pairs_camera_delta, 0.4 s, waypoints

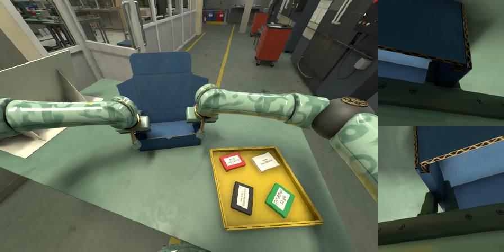R 33 -12 557, -14 29 95, -99 2 -15, 13. L -205 26 550, -5 31 95, -99 9 -9, 10. Base. Head 0 46. Camera 440, 0 -69 -72

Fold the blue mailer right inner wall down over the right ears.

R: position x=-2 y=+1 z=+2 rotation rx=+1.0 ry=+8.3 rz=-7.6 grip=-7 | L: position x=-1 y=+2 z=+3 rotation rx=+0.5 ry=+0.3 rz=+0.1 grip=-2 | base forward=+0 left=+0 turn_left=+0.0 | head pan=+0.1 tilt=+0.0
